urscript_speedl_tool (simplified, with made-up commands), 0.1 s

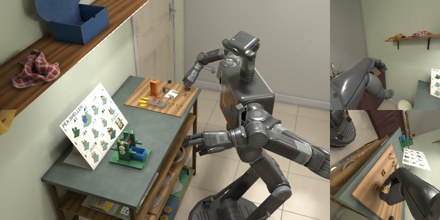R 100 1351 2079, -47 87 17, -34 0 -94, 7, tips 15 30 124, 15 61 126, 7 44 69, -10 41 61, -21 40 55. L 72 874 972, -67 65 35, 73 50 47, 61, tips 15 -8 124, 24 -85 125, 6 -85 125, -10 -40 66, -21 -39 59. Base. Camera 1382, -2 59 80, 100 3 0

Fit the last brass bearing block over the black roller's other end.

right: speedl(in_tool([-0.015, 0.002, -0.024, 0.00, 0.00, 0.00]), a=5)
right: rq_move(255)
right: set_thumb([0.000, 0.000, 0.000])
right: set_index([0.000, 0.000, 0.000])
right: set_middle([0.000, 0.000, 0.000])
right: set_ring([0.000, 0.000, 0.000])
right: set_little([0.000, 0.000, 0.000])
left: speedl(in_tool([0.000, 0.000, 0.000, 0.00, 0.00, 0.00]), a=5)
left: rq_move(91)
left: set_thumb([0.000, 0.000, 0.000])
left: set_index([0.000, 0.000, 0.000])
left: set_middle([0.000, 0.000, 0.000])
left: set_ring([0.000, 0.000, 0.000])
left: set_little([0.000, 0.000, 0.000])
set_base([0.000, 0.000, 0.00])
